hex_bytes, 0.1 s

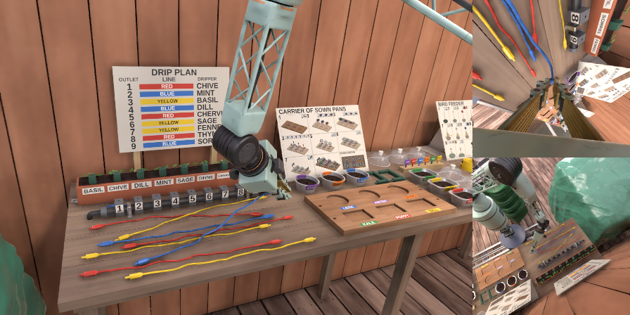R 181 504 951, 49 66 57, 1 -66 75, 11. Base. Camera 602, 2 38 92, 100 -6 0

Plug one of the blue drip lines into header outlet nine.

83C8337FC80986A8DEFFF800800800
